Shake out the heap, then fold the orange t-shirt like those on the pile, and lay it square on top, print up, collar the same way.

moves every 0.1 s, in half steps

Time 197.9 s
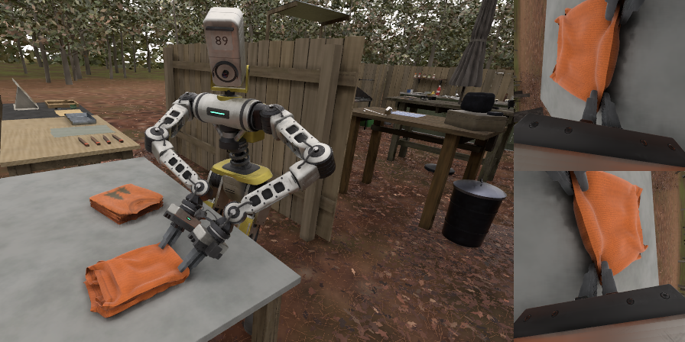C521 R438640433453568444446428457007e415573508 L459640410436569466554572543009e554566446

R502508502500500500495 L504508502500500500495
R504510502 L502508502500500500495
hold
R502508502502500498500 L502506500
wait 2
R500500502 L502500500502498496500
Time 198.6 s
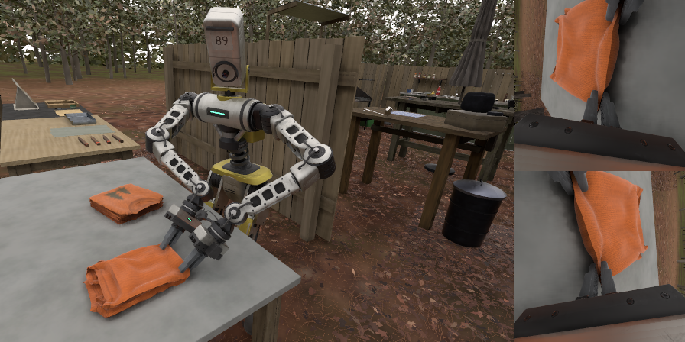C521 R439641433453568444447427457007e415574508 L459641410435568466554573543008e554566446

R500494500504498496500 L502494500504498496500
R498484500504498494500 L500484500504498494500
R498474498504500494500 L496476498504498494500
R496468498504500494500 L494468496504498494500
R494468496504498494500 L494466496504500494500
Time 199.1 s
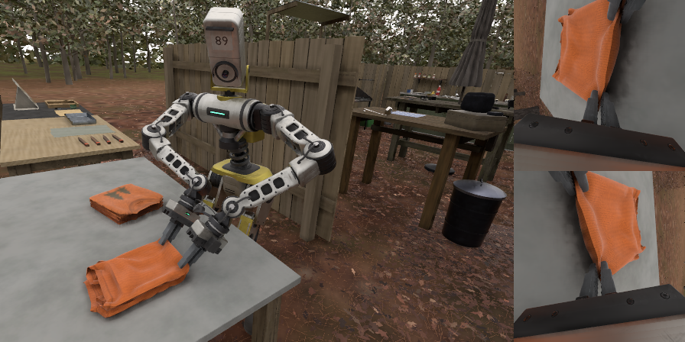C521 R438636433456572446444431454007e412571507 L459636409439572467556569546007e553562445

R494464496504498494500 L494464496504500494500
R494462496507500492500 L492462495507500492500e487462489
R492460495507500490500e484470497 L490462493509500491500e485462487
R490460495509500491500 L489458491509500491500
R488458493509502491500 L488458493509500489500
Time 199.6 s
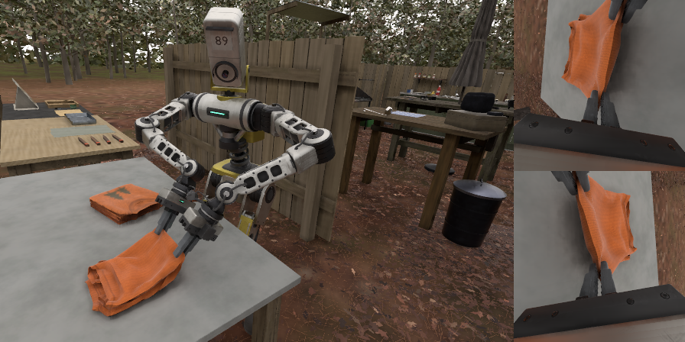C521 R436625432462578450439439450007e407564507 L457625408444578472560562551007e550553442

R488456493509502491500 L488456493509502489500
R487454491509502489500 L487452491509502489500
R487452491509502489500 L485452491509502491500
R488460493507500492500 L486460493507500492500
R490470495504500494500 L490472495504500494500
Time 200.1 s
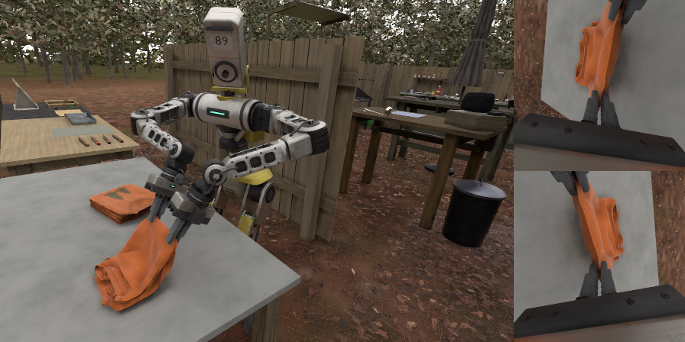C521 R433613430469585457434448446007e403558508 L453613406451585479566552554007e545547440

R494486498 L494484496502500496500
hold
hold
hold
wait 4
R494484496502500496500 L496486496502500496500
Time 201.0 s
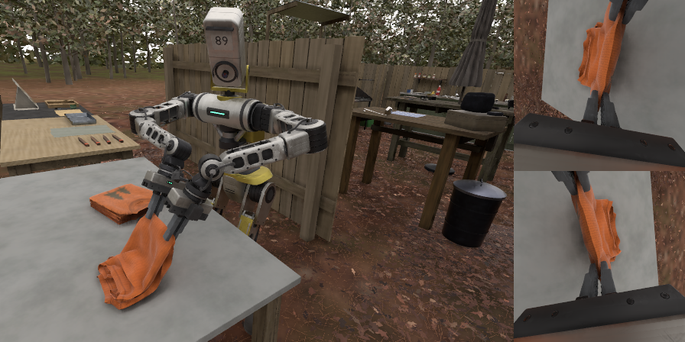C521 R432611429470586458433450446007e403557508 L452611405453586479567550555007e544546440

R487468491506500494500 L492470493504500494500
R479452487509500491500 L485452491509500491500e470474494
R481444487509500489500 L483442489511500489500e462470493
R481438491509500487500 L481436491511500487500e458466495
R486440497511500487500 L482440495509500487500
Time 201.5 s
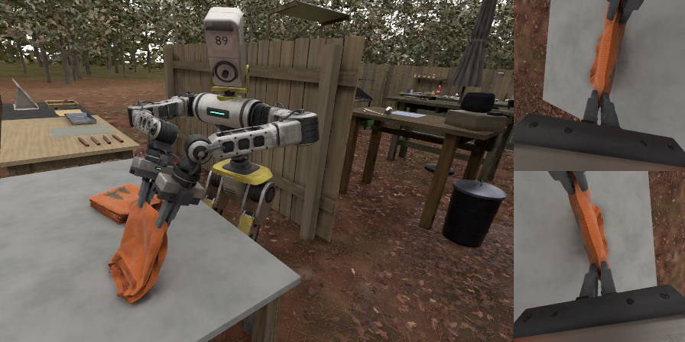C521 R428599427478591464429460442007e402551508 L449599403460591486571540558007e536540438

R490442501511502489500 L486442499509502487500
R496444506509504489500 L490444501511504487500
R495446512507512486500 L489446507509512487500
R495448520507522488500 L487448515507520488500
R498450532507526488500e492468505 L482450525505524488500
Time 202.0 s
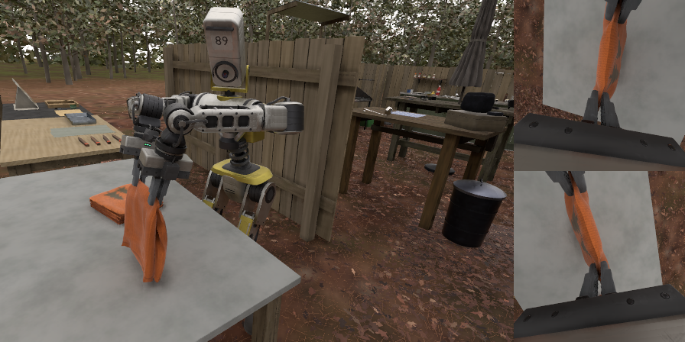C521 R426583429486595473420473446007e402544508 L445583404470595497580527554007e526534438

R501450540507526488500 L480452531505526488500
R503452550507526488500 L476452534507526488500
R504456554507524488500 L476456536507524488500e451472511
R507466547505520492500 L478466533505520490500
R506478536504514494500 L484476525502516494500
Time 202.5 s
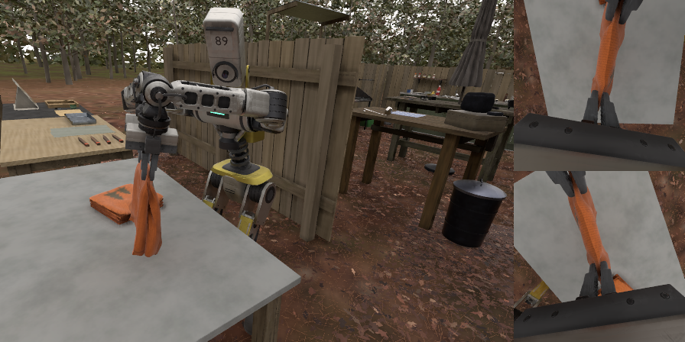C521 R427571442490598481408484465007e396538511 L439571413481598507592516536007e514527440

R505490520504508496500 L491488511
R502496506 L498496502502502498500
hold
hold
hold
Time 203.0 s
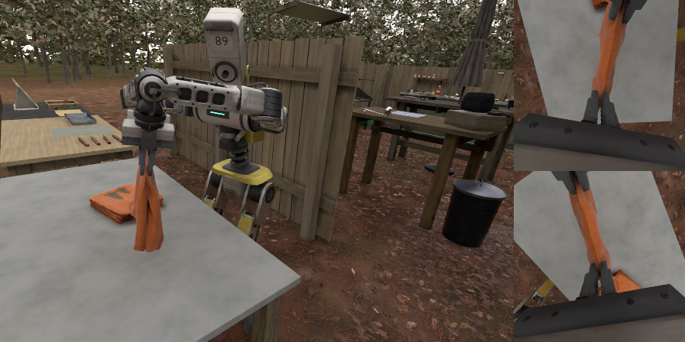C521 R427570444491598483406486468007e395537512 L438570414483598509594514533007e511527441

hold
hold
L500500500
hold
hold
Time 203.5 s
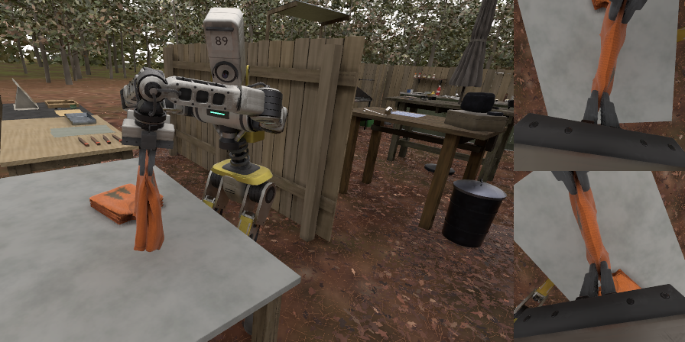C521 R427570444491598483406486468007e395537512 L438570414483598509594514533007e511527441

hold
hold
hold
hold
hold
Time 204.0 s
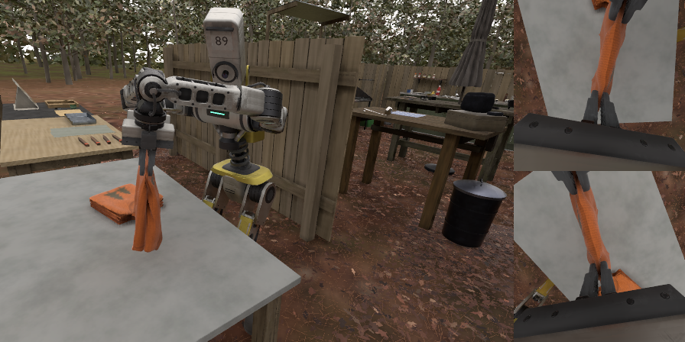C521 R427570444491598483406486468007e395537512 L438570414483598509594514533007e511527441

hold
hold
hold
hold
hold
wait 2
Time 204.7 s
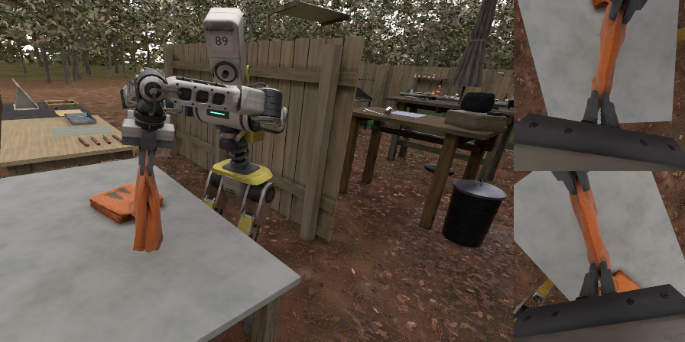C521 R427570444491598483406486468007e395537512 L438570414483598509594514533007e511527441

R501500516500508498500 L493500514500506500500
R500502532500514498500 L484502529500514498500
R499502552500522496500e462488528 L475502546500522496500
R500502564500528494500e455474537 L468504558500528496500
R499502568500530494500e457474539 L468504564500532496500
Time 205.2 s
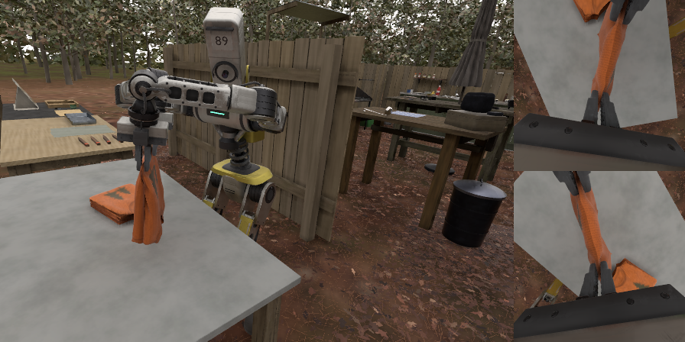C521 R427571456491598484402489485007e388535517 L432571425487598512598511515007e507527442

R501504568500532494500e464486534 L468504564500532494500
R500504566502532496500 L468504564500530494500
R500504564502530496500e470490532 L468504564500530496500
R502506562500530494500e472480536 L470504564500530496500
R502504560500530494500e474484534 L470504564500530496500
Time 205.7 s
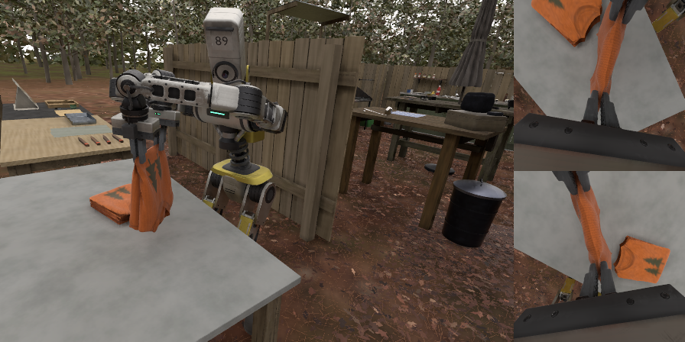C521 R427572474491599486401493513007e379531526 L423572442495599514599507487007e498526445

R500504558500530494500 L470504564498530496500
R500504556500530496500 L470506564498530496500
R500506556500530496500 L470506564498530496500e456492525
R500504554498530496500 L472506564498528496500
R501504552498528494500 L472504564498528496500
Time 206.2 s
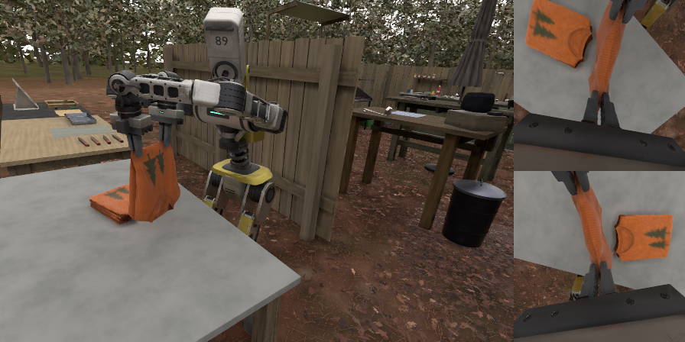C521 R427573489492599487408498540007e373531534 L415573460503599513592502460007e486525451

R501506548498528496500 L474506562500528496500
R499506538500524496500 L477504551500522496500
R500504528500516498500 L484504535498516498500
R501502514500508498500 L493502518500510500500
hold
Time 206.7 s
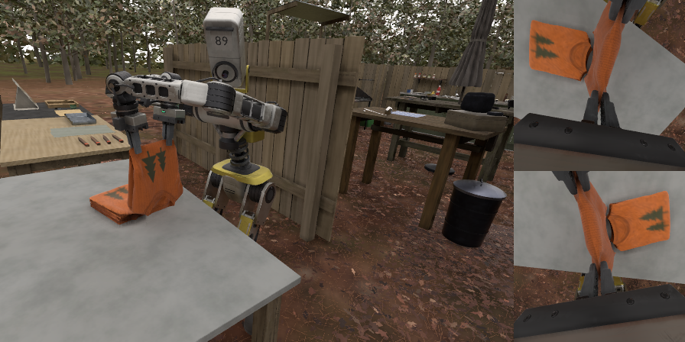C521 R427574497493599488415500553007e370531539 L410574470507599512584500446007e478526456

L500500500500500500500
hold
hold
hold
hold
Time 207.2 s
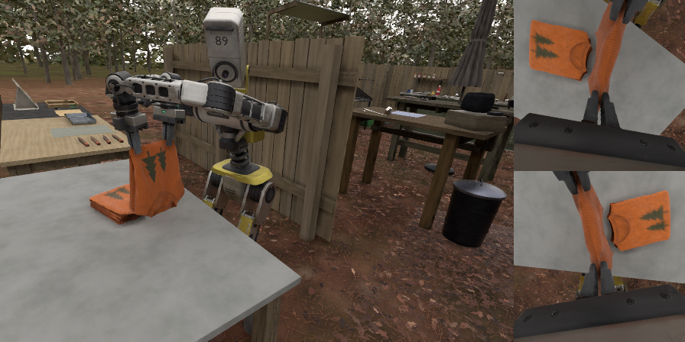C521 R427574497493599488415500553007e370531539 L410574470507599512585500447007e478526456

hold
hold
hold
hold
hold
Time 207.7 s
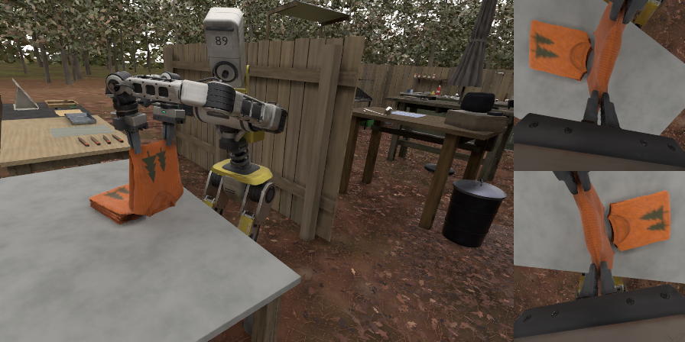C521 R427574497493599488415500553007e370531539 L410574470507599512585500447007e478526456

hold
hold
hold
L502500498 B500500499
B500500498
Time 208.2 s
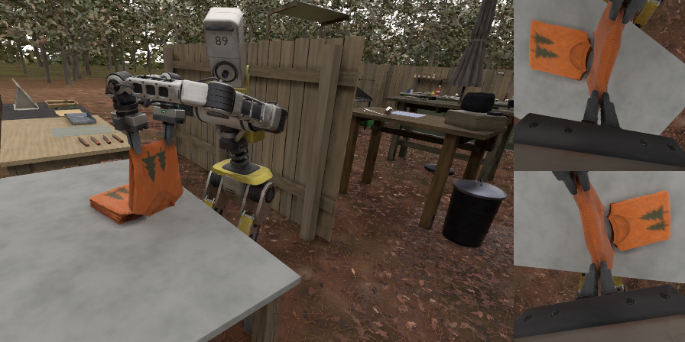C521 R427574497493599488415500553007e370531539 L411574470507599512585500447007e478526456

R500498498 B500500497
R502498498 L502500498 B500500495
R504500498 L504498496500498500500 B500500494
R504500496500498500500 L506498496 B500500493
R504500494 L506500494500498500500 B500500493
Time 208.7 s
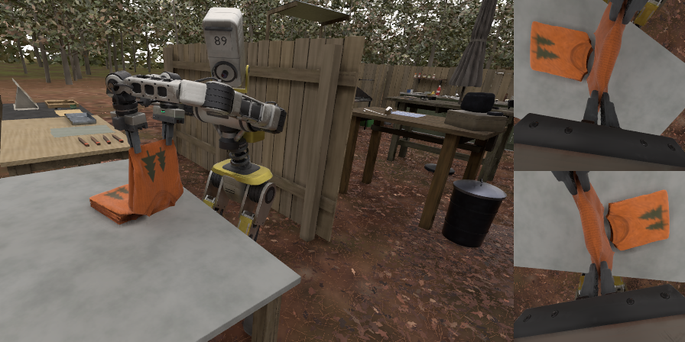C521 R427574497493599488416500554007e370531540 L410574471507599512584500446007e477526455

R504500494500498500500 L507500492500498500500 B500500491
R506500494500498500500 L509500491500498500500 B500500490
R506500494500496500500 L511500491500498500500 B500500489
R507500492500496500500 L513500491500496500500e513492493 B500500488
R509500491500496500500 L513500489500496500500 B500500487
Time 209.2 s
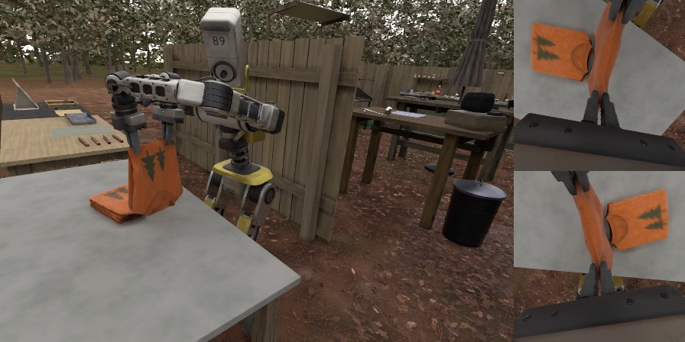C521 R426574498492599488417500555007e371531543 L409574471507599512584500445007e476525454

R511500491500496500500 L513500487500496500500 B500500486
R511500489500496500500 L515500485500494500500 B500500485
R511500489500494500500 L515500485500494500500 B500500484
R511500489500494500500 L517500485500494500500 B500500483
R511500487500494500500 L517500483500494500500 B500500483
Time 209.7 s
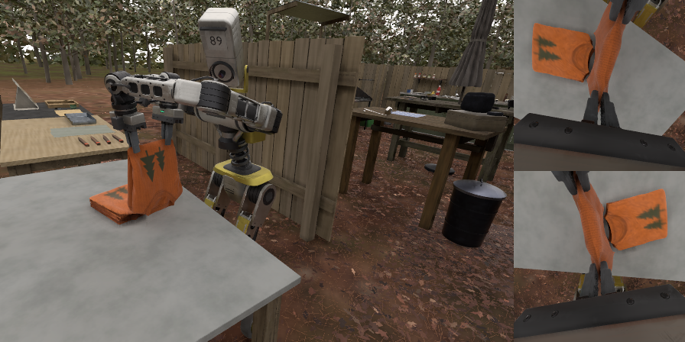C521 R426574498492599489417500556007e372531546 L408574472507599512583501445007e475525451

R513500487500494500500 L519498481500494500500 B500500482
R515500487500494500500 L519500481500494498500 B500500481
R515498485500494500500 L521500481500494498500 B500500480
R515500485500494500500 L521500481500494500500 B500500479
R515500485498492500500 L523500480500492500500e527492484 B500500479
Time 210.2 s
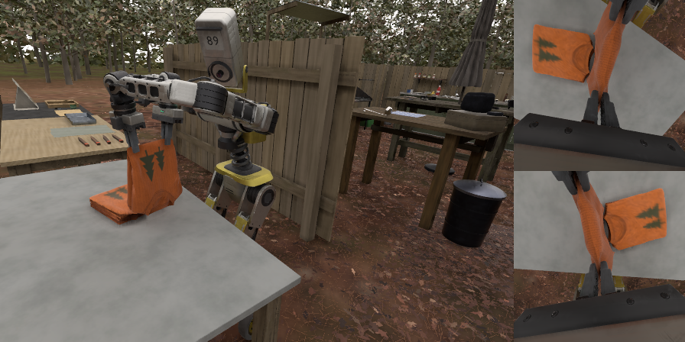C521 R426574498492599489417500557007e375531549 L408574472508599512583500444007e473525447

R515500483498492500500 L524500478500492500500 B500500478
R515500483500492500500 L524498478500492500500 B500500478
R517500483500492500500 L524500478500492500500 B500500477
R517498481500492500500 L526500476500492500500 B500500477
R517498481500492500500 L528500476500492500500 B500500476
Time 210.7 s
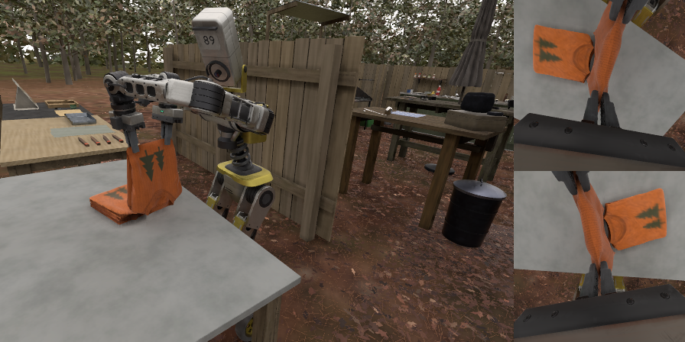C521 R425574499492599488418500557007e377530553 L408574473507599512583501444007e471525443

R517500481500490500500 L528498476500492500500 B500500476
R519500481500490500500 L526498476500492500500 B500500476
R519500481500492500500 L526500474500490500500 B500500475
R519500481500492500500 L528500474500490498500e531496484 B500500475
R519500481500490500500 L528500474500490498500e533494484 B500500475
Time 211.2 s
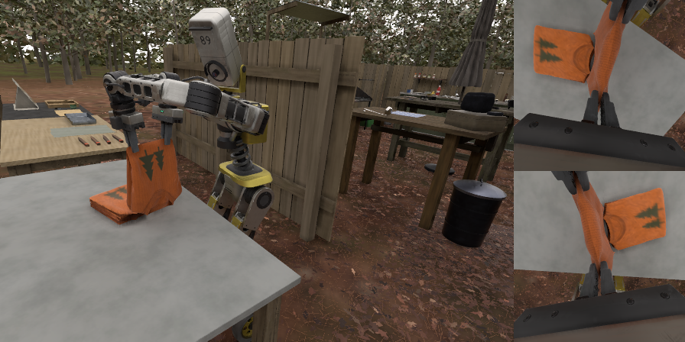C521 R425574499492599489418500557007e381530557 L407574473508599512582500443007e470525439

R519500479500490500500 L528500474498490500500 B500500475
R519500479500490500500 L528500474500490500500 B500500475
R519500479498490500500 L530500474500492500500 B500500475
R519500479498490500500 L530500474500492500500 B500500475
R519500479500492498500 L528498474500490500500 B500500475
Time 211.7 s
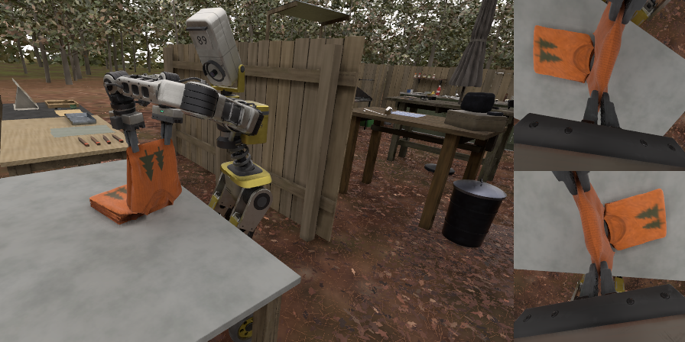C521 R425574499492599488418500557007e385530561 L407574473507599512582500443007e468526435

R519500479500492498500e513492481 L528500472500490500500 B500500475
R519500479500490500500e513492481 L528500472500490500500 B500500476
R519498481500490502500 L528500474500492498500 B500500476
R519498479500490500500 L528500474500492498500 B500500476
R517500481500490500500 L528500476500490500500 B500500476
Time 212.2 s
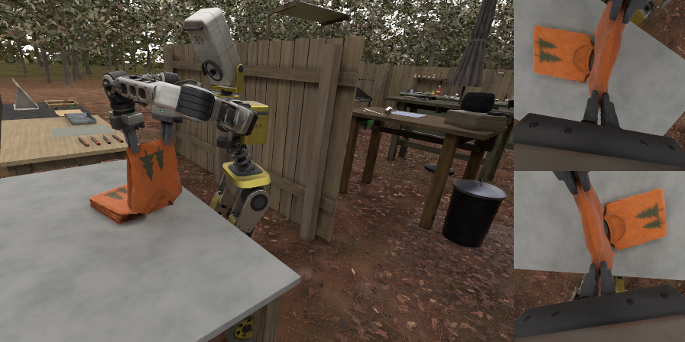C521 R425574499492599489418500557007e389529564 L407574473508599512582500443007e466527432

R517500481500492500500 L528498474500490500500 B500500477
R519500481500492500500 L528498474498492500500e535500486 B500500478
R519500481498492500500 L528500476498492500500e533500488 B500500478
R517500481498492500500 L526500478500492500500e531504488 B500500479
R517500481500492500500 L524500478500492500500e531504488 B500500479
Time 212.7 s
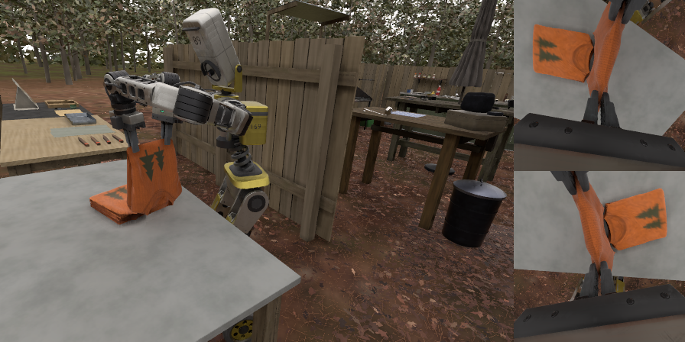C521 R425574499492599488418500557007e393530567 L408574473507599511583500444007e465528430

R517500483500492500500 L524500476500492500500 B500500480
R517500485500492500500 L526500478500492498500 B500500481
R515498483500492500500 L523500480500492498500 B500500481
R515500483500492500500 L521500479500492500500 B500500482
R515500485500492500500 L521500479500492500500 B500500483
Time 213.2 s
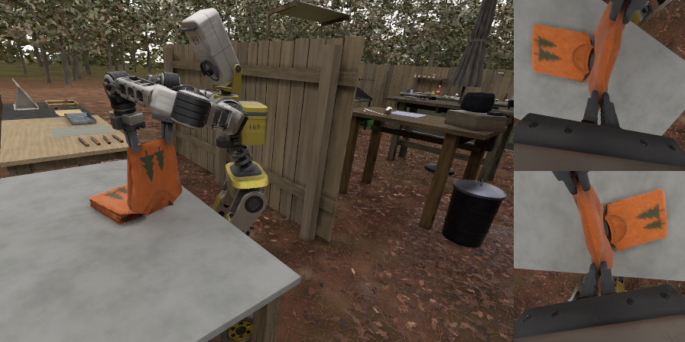C521 R426574498492599488417500556007e397530568 L408574472508599512583500444007e464530428

R515500485500494500500 L521500481500494500500 B500500484
R513500487500494500500 L519500481500494500500 B500500485
R513500487500494500500 L519500481500494500500 B500500486
R513500487500494500500 L517500483500494500500 B500500487
R511498489500494500500 L517500485500496500500 B500500487
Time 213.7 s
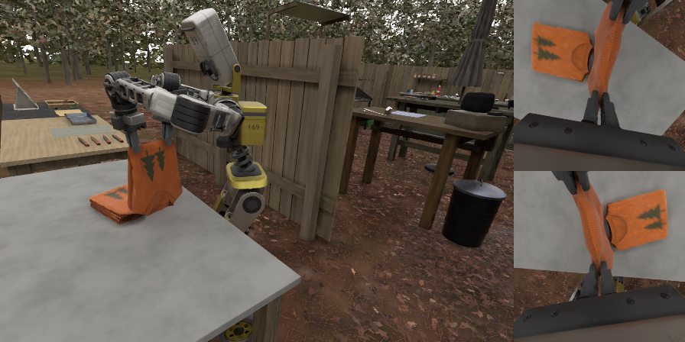C521 R426574498492599488417500555007e401530569 L409574471507599512584501445007e464533426

R509498491 L515500487500496500500 B500500488
R509500491500496500500 L513498489500496500500 B500500490
R511500491500496500500 L513498487500494500500 B500500491
R509500491500496500500 L513500487 B500500492
R509500493500496500500 L511500489498498500500 B500500493
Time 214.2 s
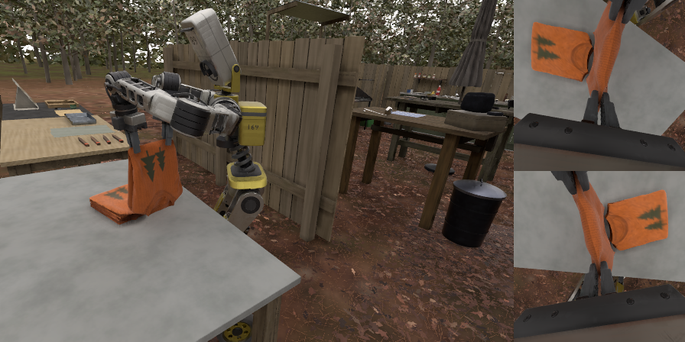C521 R427574497492599489416500555007e403530569 L409574471507599512584501445007e464535425

R506500494 L509500493498498500500 B500500494
R504500494500498500500 L508500495500496500500 B500500495
R504500494 L508500495 B500500496
R504500496500498500500 L506500494
R504500498 L504500496500500498500
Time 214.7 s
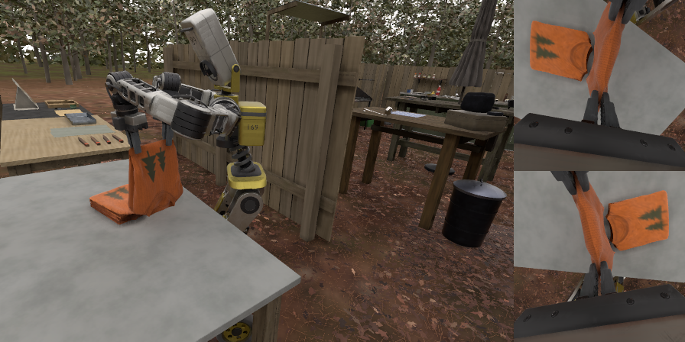C521 R427574497492599489416500554007e404530569 L410574470507599512584500446007e465536425

R502500498 L504500496500498498500
R502500498
hold
hold
hold
R500500500
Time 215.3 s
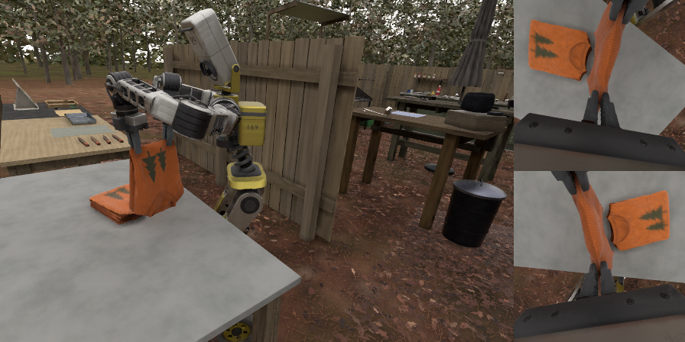C521 R428574496492599488416500554007e404530569 L411574470508599512585500447007e465536425

hold
hold
hold
R494506504 L494508504
R487514509498500498500 L487516509498500498500
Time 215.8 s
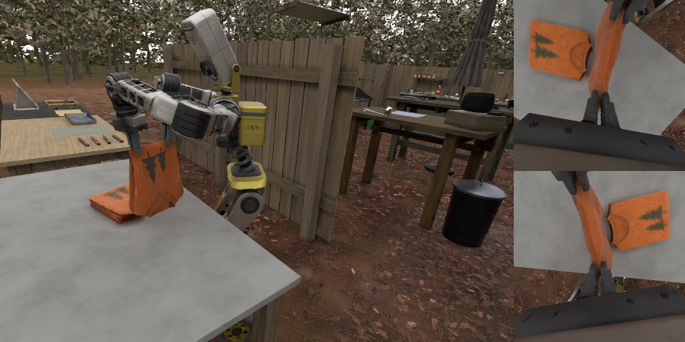C521 R427575497492599488416500554007e404530569 L410575470508599512585500447007e465536425

R479524515496500496500 L479524515496500496500
R473528516496500494500 L473528518496502496500
R471528518496500494500 L471528518496502496500
R471526520496500494500 L469526518498500496500
R468524522 L468524522498500496500
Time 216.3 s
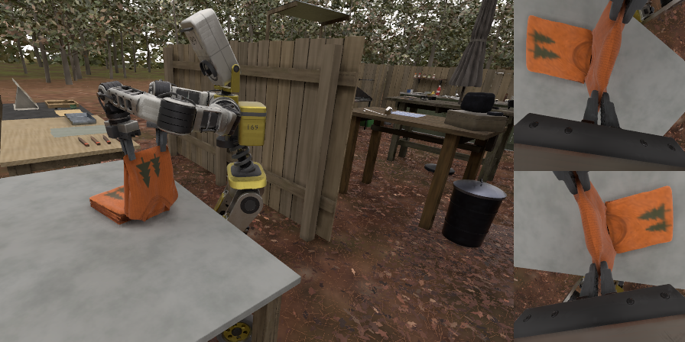C521 R419582502498599485416506553007e398536577 L402583475512599509585494447007e455535428

R464522522498502496500 L466522522496500496500
R464520522496502494500 L464520522496500496500
R464518524496500494500 L464518524496500496500
R464518524498500496500 L464518524496502496500
R466520522498500496500 L466520522498502496500
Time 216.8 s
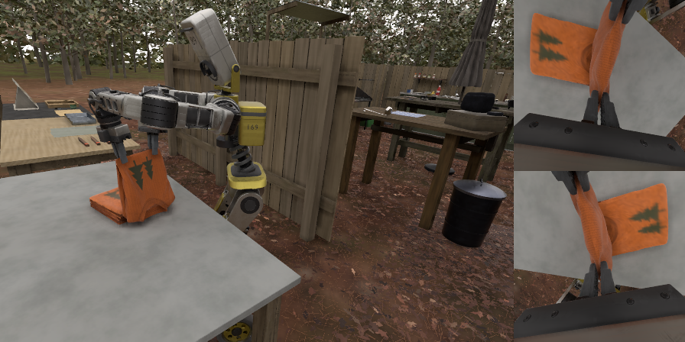C521 R410588508502598483416511553007e394542587 L393588481517598506584489447007e442534434

R466522522496500496500 L466522522498500496500e460496527
R466524522496500496500 L468524522e462496528
R468526522 L468524522496500498500
R469528520498500496500 L469528518496500496500
R469528520 L469528518
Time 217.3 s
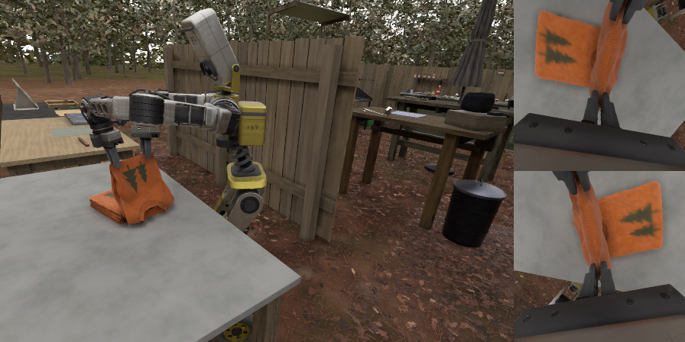C521 R401595513506598480416515553007e392548595 L384595487521598504584484447007e431535442

R469528520498502496500 L469528520498500498500
R471528518496502496500 L471530520498500498500
R473530518 L471530518498500498500
R477526517498500498500 L477526515498502498500
R483518511 L483518511498502498500
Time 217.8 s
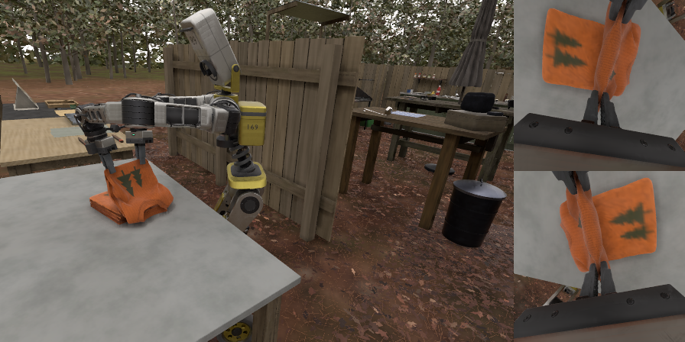C521 R394602518508597478417519553007e391553602 L377602491523597502583481447007e423538449

R492508505
L498502502
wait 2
R500500500
L500500500
R494506504500500498500 L496506502
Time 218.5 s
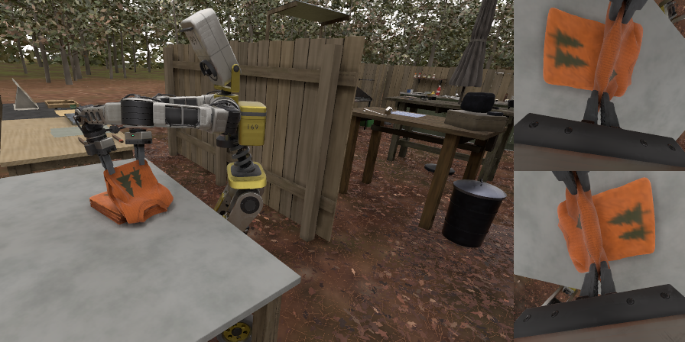C521 R393603519508597478417519553007e391554603 L376603492523597502583481447007e422539451

R489512507498500498500 L489512507498500498500
R483520511498500498500 L481520513
R477526515498500498500 L479526517498500498500
R475528516498500498500e501512518 L477528515498500498500
R475528518498502496500e501508518 L475528514498500498500
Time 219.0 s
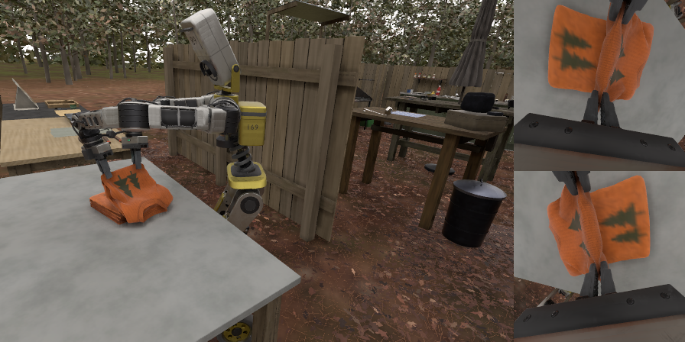C521 R387609522510597477417521552007e391557606 L371609495525597500582479448007e417542456

R477526518e501512514 L475526516498500498500
R477526517498500498500e501516510 L477528517498500498500
R475528514498500498500 L477528517498500498500
R475528516498500498500 L475528516498500498500e479512543
R477528517498500498500 L475528516
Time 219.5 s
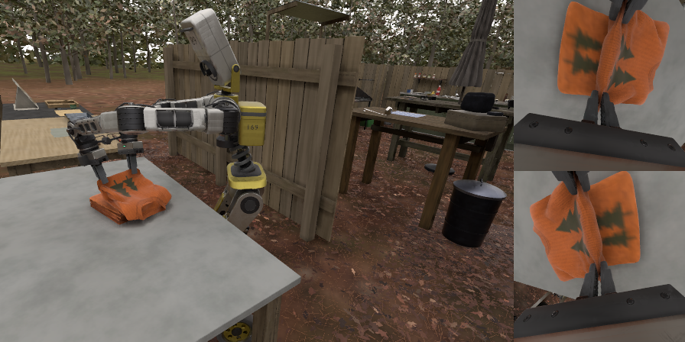C521 R381617526513596476418524552007e392561610 L364617500528596499582476448007e411547467

R475528516 L475526516
R475528516 L477528517500500498500
R475528516500500498500 L475528516
R475528516 L475528516498500500500
R477526517 L475526514498500500500
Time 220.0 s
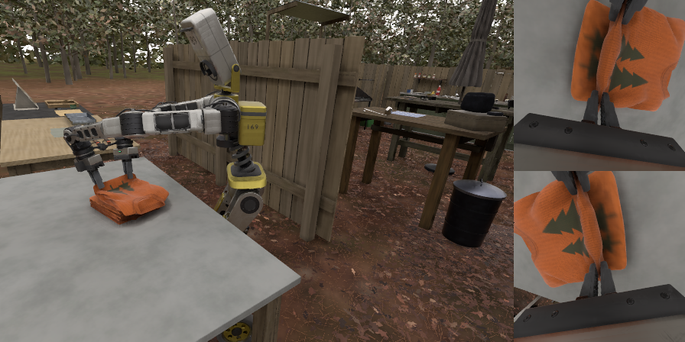C521 R374624531514596475418525552007e393565611 L357624504529596498582475448007e407554479

R481520513 L481522513
R485516509498500500500 L487516509
L492508503
R498502502
R500500500
hold
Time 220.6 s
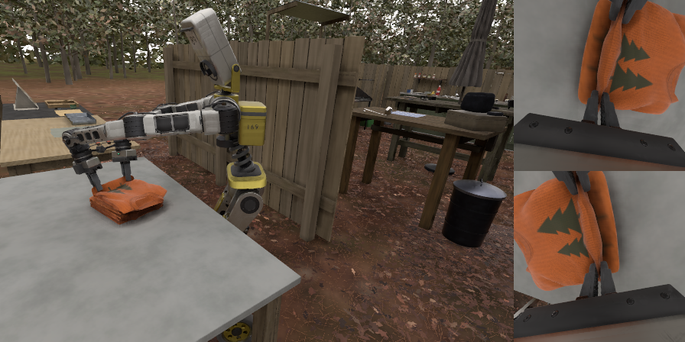C521 R372627532514596474418526551007e393567612 L355627506529596498582474448007e406557487

hold
R496506502 L496504502
R492510503 L492508503
L494508504
hold
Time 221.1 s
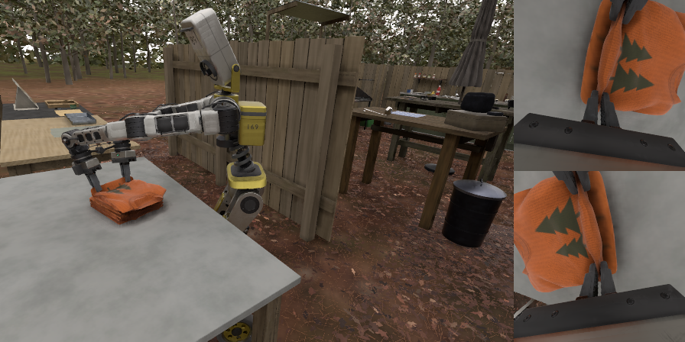C521 R371628533514596474418526551007e393567612 L353628506529596498582474449007e406559491

hold
hold
R498502500500500500513 L498500500500500500513
hold
L500502500
hold
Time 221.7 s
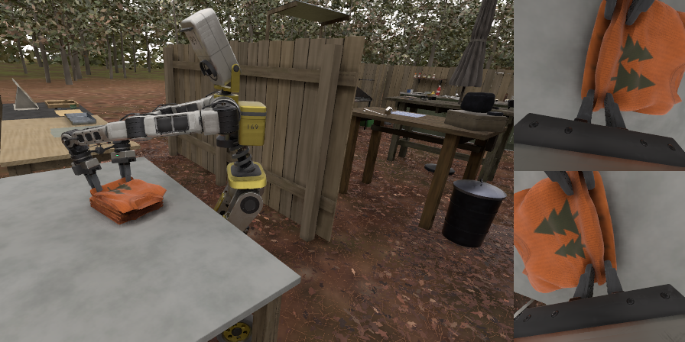C521 R370629533514596474418526551020e393567612 L353628506529596498582474448020e406559491

hold
hold
R496498502502500502508 L496500502500500502508
R492498505504500504524 L494498506502500504524
R487498509504500506500 L489496509504500506500
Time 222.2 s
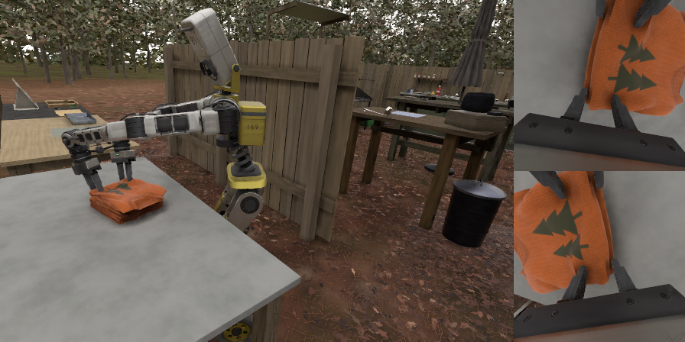C521 R369628534512596476418523552044e393567612 L352628507527596499582477448044e406559491

R485496511505500508507 L485494509506500506507
R483492511505500508500 L481492511507500509500
R483488511505500508504 L481490513507500511504
R481482511507502511500 L483482511505500510500
R483476509507500511500 L485476509505500510500
